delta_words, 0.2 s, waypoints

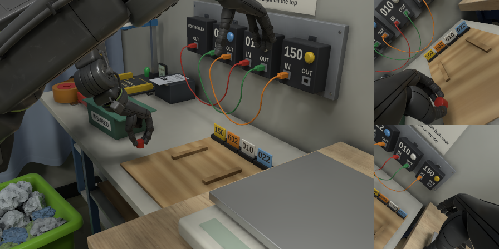R 99 168 743, 0 100 0, 86 0 52, 81, tips 13 -10 103, 18 89 104, 3 90 105, -11 90 102, -24 88 86. L -121 431 878, 0 100 -1, -77 0 -63, 13, tips 13 -27 104, 20 -52 105, 5 -53 105, -8 -34 49, -18 -34 44. Base. Camera 512, 0 40 91, 100 1 0

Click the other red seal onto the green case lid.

R right 0 tipaway 0 L left 17 up 40 away 100 tipaway 0 close 12t501488496i499506498m500507498r499499499l500500499 B500500500
